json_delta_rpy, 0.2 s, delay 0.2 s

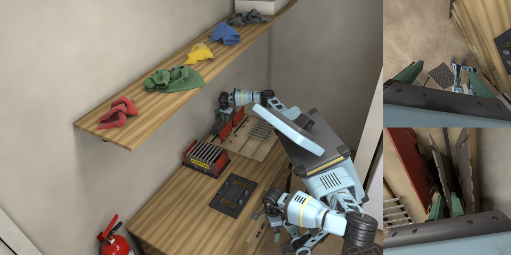R 373 -714 926, 0 0 -100, 76 -65 0, 20. L 365 318 1085, 0 0 -100, 0 -100 0, 110. Base. Camera 643 1025 2275, 0 -79 -62, -98 11 -14

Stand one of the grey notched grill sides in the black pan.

{"right": {"position": {"x": 0.0, "y": 0.0, "z": 0.5}, "grip": 0.00}}
